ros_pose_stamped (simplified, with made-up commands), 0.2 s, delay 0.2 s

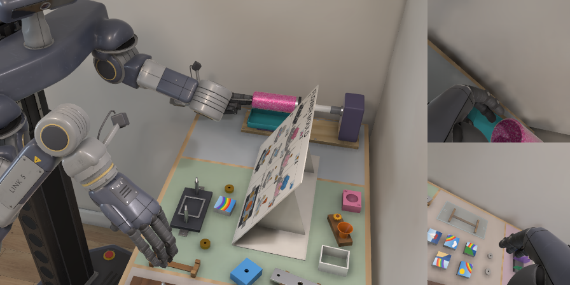R 514 -294 347, 0 0 -100, 100 0 0, 96, tips 15 -12 123, 21 106 124, 4 106 125, -13 107 122, -28 104 102. L 353 531 100, 95 29 6, 19 -74 65, 58, tips 15 -11 125, 24 -85 125, 6 -83 126, -10 -41 62, -22 -40 56. Base. Camera 874 -721 1001, -36 69 -63, 89 46 0
right_pose: {position: {x: 0.5141, y: -0.2944, z: 0.3475}, orientation: {x: -0.707, y: -0.707, z: 0.000, w: 0.002}}
right_gripper: {position: 0.0960}
right_thumb: {thumb_x: 0.0150, thumb_y: -0.0120, thumb_z: 0.1231}
right_index: {index_x: 0.0211, index_y: 0.1056, index_z: 0.1242}
right_middle: {middle_x: 0.0040, middle_y: 0.1063, middle_z: 0.1253}
right_ring: {ring_x: -0.0125, ring_y: 0.1067, ring_z: 0.1216}
right_little: {little_x: -0.0281, little_y: 0.1044, little_z: 0.1022}
left_pose: {position: {x: 0.3533, y: 0.5310, z: 0.1002}, orientation: {x: 0.603, y: 0.330, z: 0.712, w: 0.146}}
left_gripper: {position: 0.0577}
left_thumb: {thumb_x: 0.0154, thumb_y: -0.0112, thumb_z: 0.1246}
left_index: {index_x: 0.0241, index_y: -0.0850, index_z: 0.1255}
left_middle: {middle_x: 0.0062, middle_y: -0.0827, middle_z: 0.1256}
left_ring: {ring_x: -0.0100, ring_y: -0.0410, ring_z: 0.0619}
left_little: {little_x: -0.0218, little_y: -0.0402, little_z: 0.0562}
base: {forward: 0.0000, left: 0.0000, turn_left: 0.000}

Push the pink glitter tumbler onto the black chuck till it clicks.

right_pose: {position: {x: 0.5143, y: -0.2942, z: 0.3475}, orientation: {x: -0.707, y: -0.707, z: 0.000, w: 0.001}}
left_pose: {position: {x: 0.3162, y: 0.5229, z: 0.1489}, orientation: {x: 0.579, y: 0.370, z: 0.720, w: 0.097}}
left_gripper: {position: 0.0891}
left_thumb: {thumb_x: 0.0154, thumb_y: 0.0055, thumb_z: 0.1246}
left_index: {index_x: 0.0241, index_y: -0.0992, index_z: 0.1255}
left_middle: {middle_x: 0.0062, middle_y: -0.0995, middle_z: 0.1256}
left_ring: {ring_x: -0.0100, ring_y: -0.0404, ring_z: 0.0653}
left_little: {little_x: -0.0208, little_y: -0.0392, little_z: 0.0588}
